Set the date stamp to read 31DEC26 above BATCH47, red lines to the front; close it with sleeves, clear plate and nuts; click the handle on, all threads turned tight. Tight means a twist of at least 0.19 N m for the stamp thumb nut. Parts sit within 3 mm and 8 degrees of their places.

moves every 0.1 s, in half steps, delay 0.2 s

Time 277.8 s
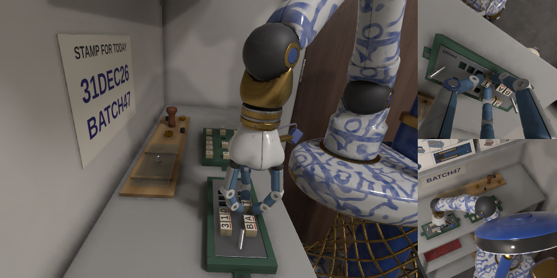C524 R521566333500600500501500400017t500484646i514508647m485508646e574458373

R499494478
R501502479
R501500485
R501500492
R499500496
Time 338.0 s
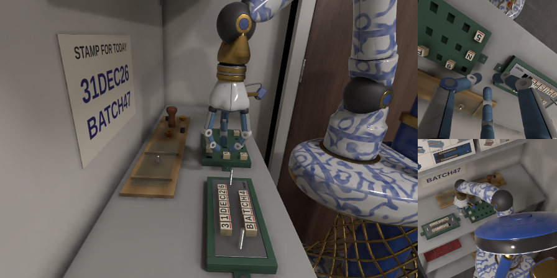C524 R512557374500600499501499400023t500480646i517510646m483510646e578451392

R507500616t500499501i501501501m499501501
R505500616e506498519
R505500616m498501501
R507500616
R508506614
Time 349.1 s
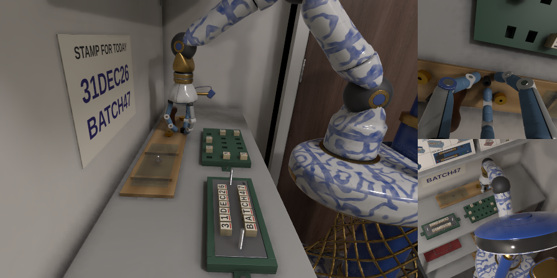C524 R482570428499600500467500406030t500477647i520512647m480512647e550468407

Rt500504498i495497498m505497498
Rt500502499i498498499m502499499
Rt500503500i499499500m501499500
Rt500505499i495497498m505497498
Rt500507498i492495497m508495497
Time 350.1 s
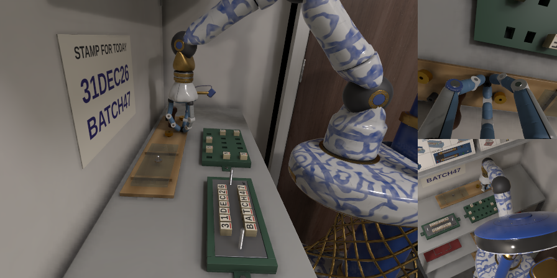C524 R482569428500600500467500406011t500487646i512506646m488507646e550467407

R524446417501492498500
R529466402501492498500
R529484394498492499500
R530494392498490499500
R530498392498490499500e525488462
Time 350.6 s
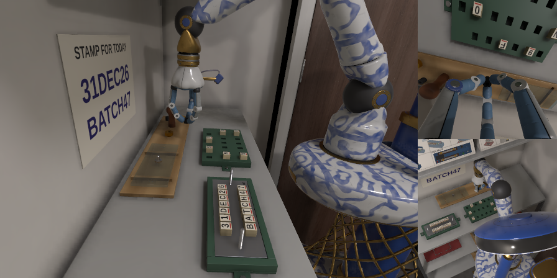C524 R488556409500600500474500404011t500487646i512507646m488507646e560459401

R530500392500492500500
R533500391500492500500
R532500393498492499500
R530500392499490497500
R530500392499490497500
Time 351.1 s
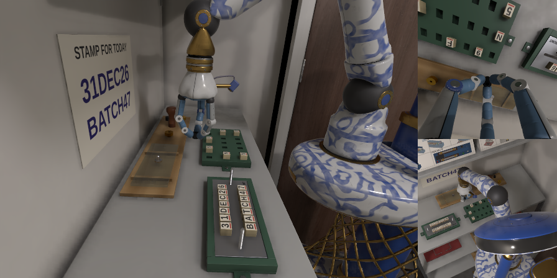C524 R496555381499600500482500402011t500487646i512507646m488507646e568456392

R532500393498492499500
R532500393500492500500
R532498393500492500500
R530498392498490499500
R532500393498490499500
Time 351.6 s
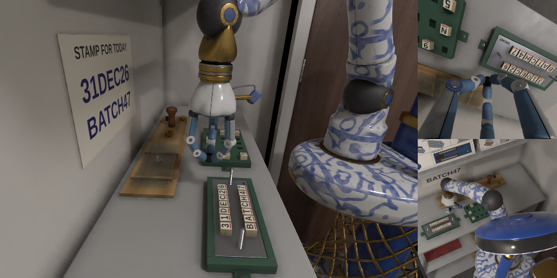C524 R504555352500600501489501401011t500487646i512507646m488507646e570456384

R532500393498492499500
R529502394497492501500
R530504398500492500500e500522449
R524506415500492500500
R518508441
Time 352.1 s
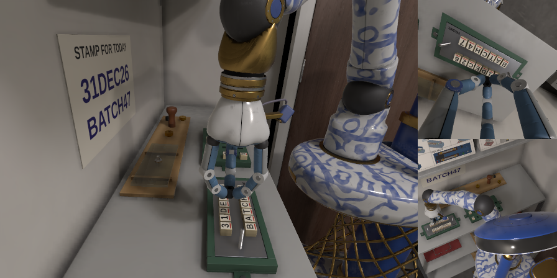C524 R512556324500600500497500400011t500487646i512507646m488507646e570460373

R509508467497498501500
R505504485498498499500
hold
hold
hold
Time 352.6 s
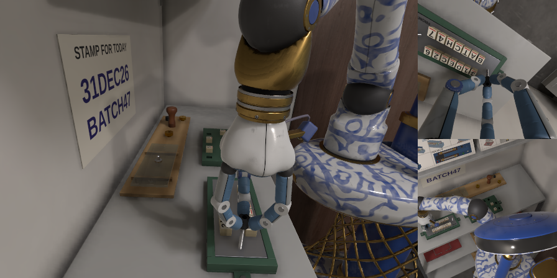C524 R516557313500600500501500400011t500487646i512507646m488507646e569464365

hold
hold
R500500500
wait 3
R500506500i494496497m507496497
R500510500
R500512500
R500510500
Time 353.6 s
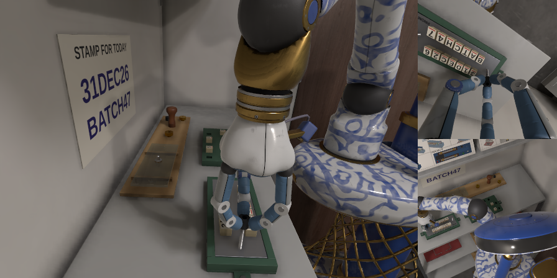C524 R516558313500600500501500400011t500487646i512507646m488507646e569464365

R500508500
R500508500
R500506500
hold
hold
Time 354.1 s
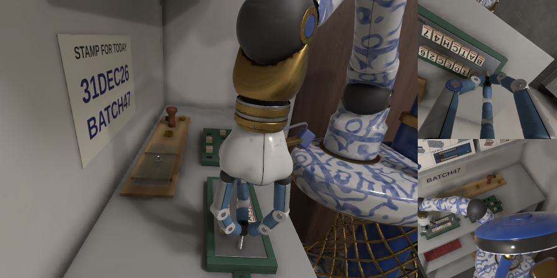C524 R515561313500600500501500400011t500487646i512506646m488507646e568465365

hold
R500516500
R500534500
R500540500
R500532500t500504498i495498498m505497498
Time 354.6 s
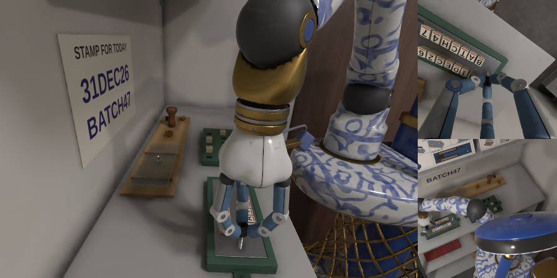C524 R515562313500600500501500400011t500487646i512506646m488507646e568465364

R500518500t500501499i498499499m502499499
Rt500499500i501500500m499500500
Rt500499500i501501500m499501500
Rt500498500i502501500m498501500
Rt500498500i502502500m498501500
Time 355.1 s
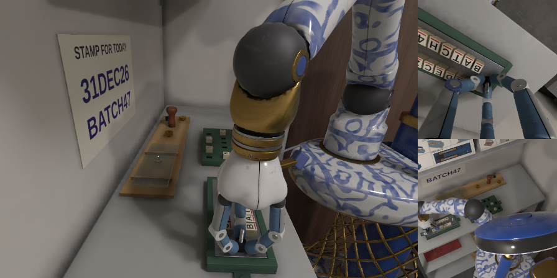C524 R515568313500600500501500400013t500486646i512506647m487507647e566467363

Rt500494500i505503500m495503500
Ri505503500
hold
hold
R499496502t500498500i502502500m498501500
R499472502t500498500
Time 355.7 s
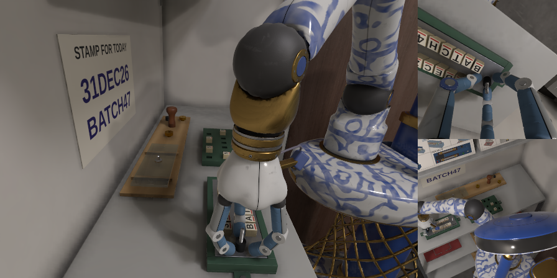C524 R515569313500600500501500400026t500479647i518510647m482510647e566467363

R499444504499498502500m499501500
R497418516499496502500
R489410532500496500500
R476434564500496500500
R468466590502496501500
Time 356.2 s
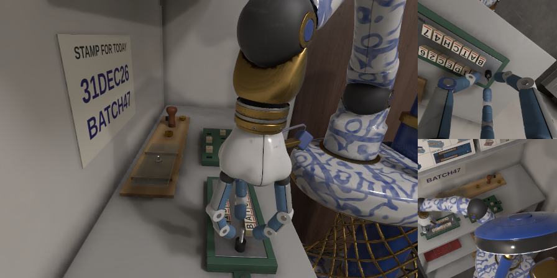C524 R515556315499600499503499400030t500477647i520512647m480511647e570462369

R462488606502496501500
R462496607502494501500
R462500607
R462500607500496500500
R464500608500496500500e496494530
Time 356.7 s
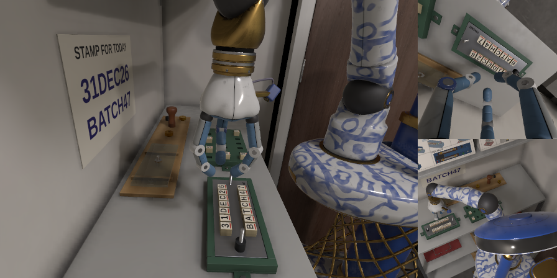C524 R507549336499600500507500400030t500477647i520512647m480511647e571457379

R463500610502496501500
R462500607502496501500
R462500607502496501500
R462500607502496501500
R462500607502496501500
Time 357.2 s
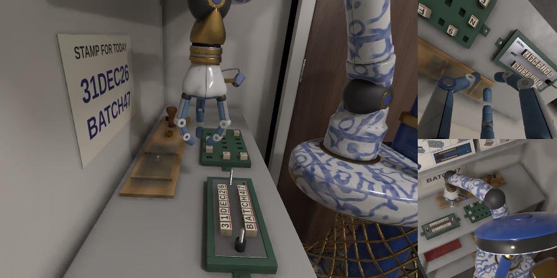C524 R496549368499600499511499401030t500477647i520512647m480511647e569456390

R462500607502496501500
R462500607502494501500
R464498608
R462500607501496503500
R462500607501496503500
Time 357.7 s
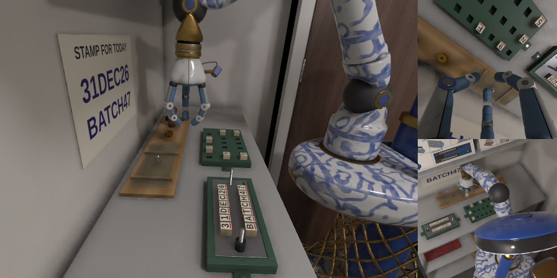C524 R486549396499600500515500401030t500477647i520512647m480511647e562458398

R462500607501496503500
R464500608502496501500
R464500608502496501500
R462500607501496503500e459538541
R462502607501496503500
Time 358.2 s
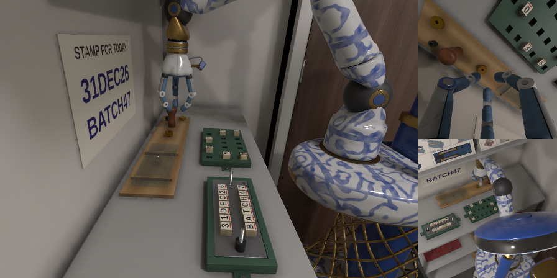C524 R477549421498600500518500402030t500477647i520512647m480511647e555463407

R462506606501496503500
R466518600501496503500
R474548578502496501500
R482572549502496501500
R490568522501496503500
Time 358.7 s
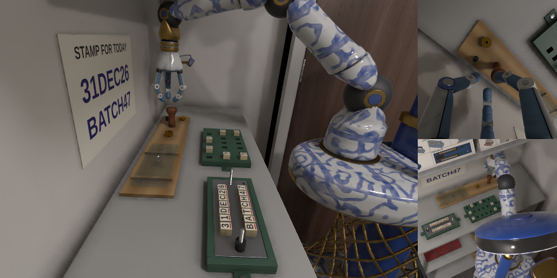C524 R467551449497600500522501403030t500477647i520512647m480511647e544476420

R497546508
R500524500
R500510500500500500500
R501504498
hold
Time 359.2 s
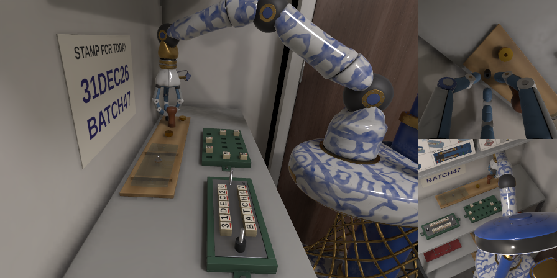C524 R465565456496600500525501403030t500477647i520512647m480511647e540484425

hold
R500498500
R500500500
R499512502
R501524503
R501526503
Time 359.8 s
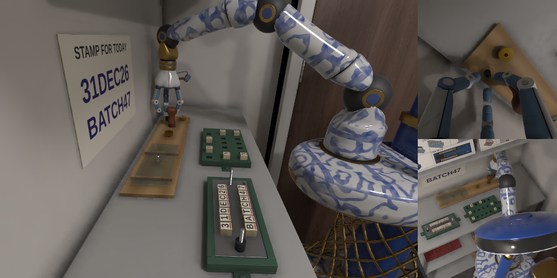C524 R465565456496600500525501403030t500477647i520512647m480511647e540484425

R502522501
R500512500
hold
hold
Rt500503500i498499500m503498500
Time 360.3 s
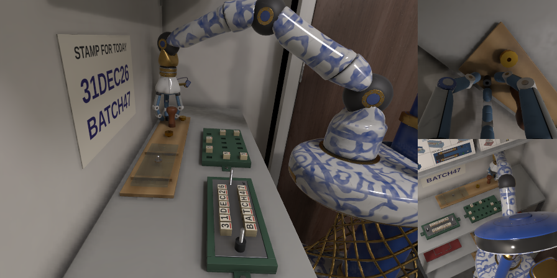C524 R465571456497600500525501403030t500477647i520512647m480511647e539485425

Rt500509500i493496500m508496500
Rt500508500i494496500m506497500
Rt500504499i494497498m506497498
Rt500502500i498499500m502499500
Rt500504500i496498500m504497500
Ri497498501
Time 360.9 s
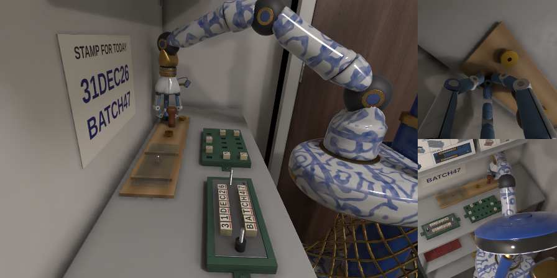C524 R465571456497600500525501403016t500485647i514508646m487508647e539485425

Rt500501500i498499500m501499500
Rt500503498i496498497m505497497
Rt500505497i493496495m508496495
R500496500
R500472500i494496497
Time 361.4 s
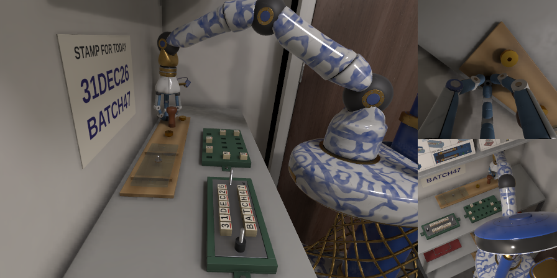C524 R465570456497600500525501403013t500486647i513508647m488507647e539485425

R503442499m506497497
R504420493500508500500
R509414486500516500500
R518430466498528499500
R526454448499536497500
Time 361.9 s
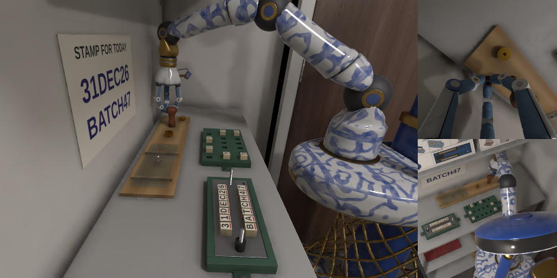C524 R465560456496600500523501403011t500487646i513507646m489507646e541482424

R531478434499538497500e528454448
R534492431498538499500
R534498429498540499500
R534498429499540497500
R535498427499538497500
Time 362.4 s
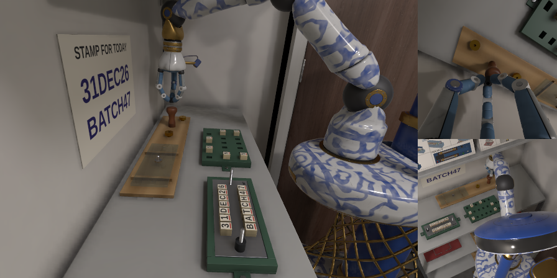C524 R472549442497600501493501400011t500487646i513507646m489507646e548470414

R535500427498538499500
R536500430498540499500
R534500429499540497500
R534498429499540497500
R534498429499540497500
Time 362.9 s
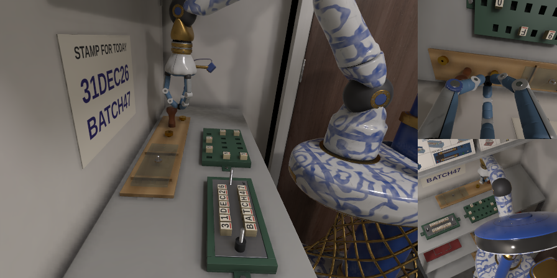C524 R481549424497600501458500409011t500487646i513507646m489507646e557461403

R534498429498538499500
R534500429500538500500
R534500429501540498500
R537500428499538497500
R539500420498530499500
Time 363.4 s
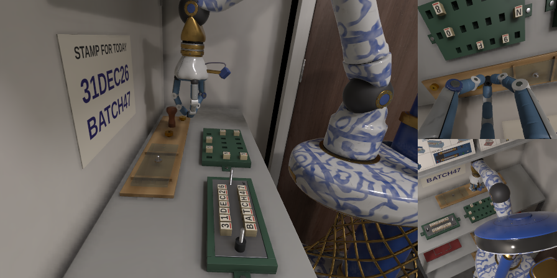C524 R491549403499600502426500433011t500487646i513507646m489507646e568455394

R542498413498522499500
R547498404
R548500400
R552500397
R552502397
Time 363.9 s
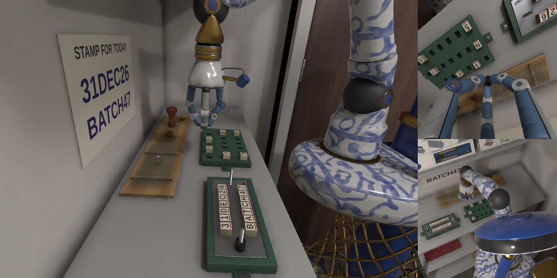C524 R501549383499600502414500449011t500487646i513507646m489507646e575453390

R548512402
R542526413e510504470
R528534442
R513534473
R504524495
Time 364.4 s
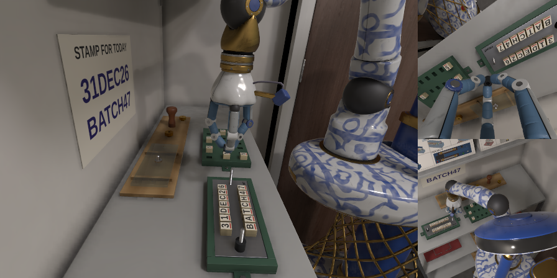C524 R514552358500600502414501449011t500487646i513507646m489507646e580452384

R501510498
R500502500
hold
hold
hold
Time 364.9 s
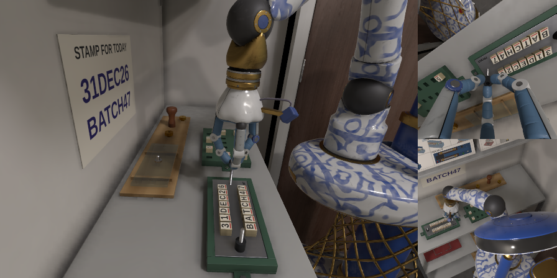C524 R515557354500600502414501449011t500487646i513507646m489507646e579453381

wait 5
R502504501
R502506501
R502508501
R500508500
R500510500
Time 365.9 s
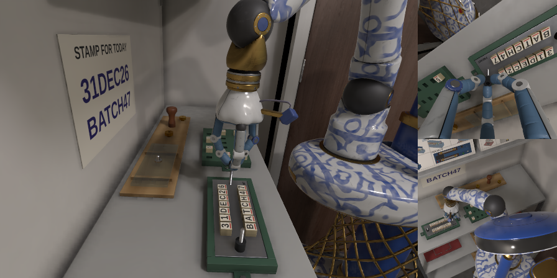C524 R516558354500600502414501449011t500487646i513507646m489507646e579453381

R500510500
hold
hold
hold
R500516500t500505497i493497497
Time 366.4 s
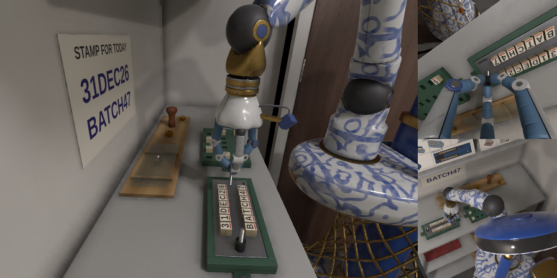C524 R516560354500600502414501449011t500487646i513507646m489507646e578453380

R500534500
R500538500
R500532500t500504499i495498498m504498498
R502518501t500501499i498499499m502499499
R500506500t500499500i501500500m499500500
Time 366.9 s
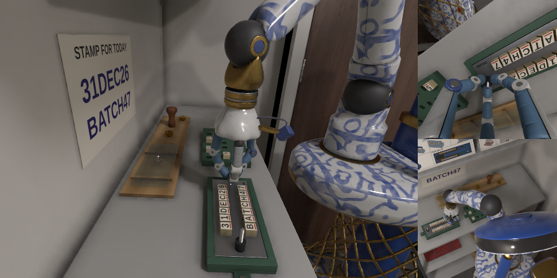C524 R516567354500600502414501449011t500487646i512508646m489507646e575455378

R500500500t500498500m499501500
Rt500498500i502501500m499501500
Rt500498500i502501500m498501500
Rt500495500i505503500m495503500
Rt500495500i504502500m495503500
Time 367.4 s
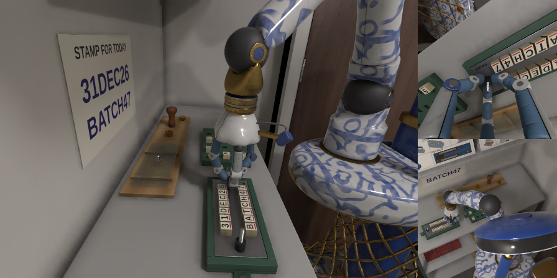C524 R516568354500600502414501449015t500485646i514508646m487508647e575456378

hold
Rt500498500
R497496501500502500500t500497500i502501500m497501500
R487478508500508500500t500492500i507504500m493504500
R471460518500514500500t500487500i511507500m488507500
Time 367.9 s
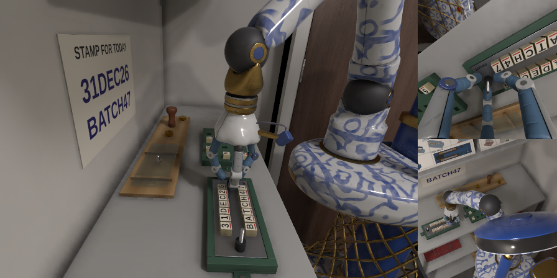C524 R516568354500600502414501449026t500479646i518510646m482511647e575456378

R442464533499522502500t500483500i515509500m485509500
R417478546497526501500t500482500i516510500m484509500
R402492553498528499500t500482500i517510500m483510500
R399498555500528500500t500482500i517510500m483510500
R399500555499530502500t500481500i517510500m483510500
